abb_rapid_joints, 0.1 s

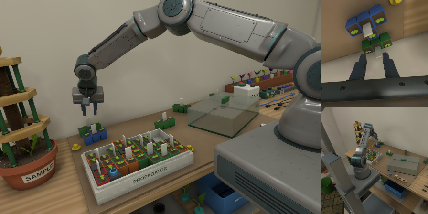R joints -26 62 24 62 -55 45 -98, 697 407 921, 48 1 -87, 19 97 12, 32. Torso joints 557. Camera -148 527 1206, 83 -45 -34, -50 -86 -7
MoveAbsJ [-25.7,62.0,24.3,61.5,-55.3,45.3,-98.2], vmax, fine, tool0;
g_MoveTo 31.5;
Set_torso [556.7];

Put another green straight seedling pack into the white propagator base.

MoveAbsJ [-26.1,69.0,24.7,49.2,-58.9,45.1,-113.9], vmax, fine, tool0;
